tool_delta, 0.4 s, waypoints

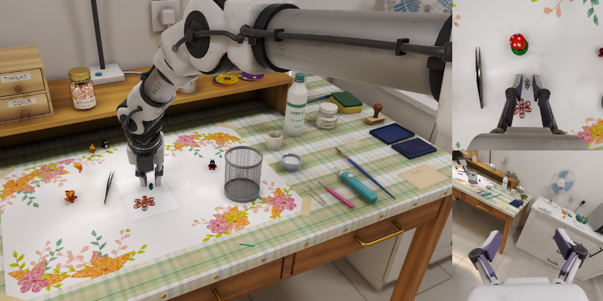R 980 332 538, -65 17 74, 65 -38 65, 96. L -155 569 764, -3 95 32, 100 0 9, 20. Camera 589, 1 54 84, 100 -3 0

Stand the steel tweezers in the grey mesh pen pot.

R500500500500500500500 L481455452506502502494
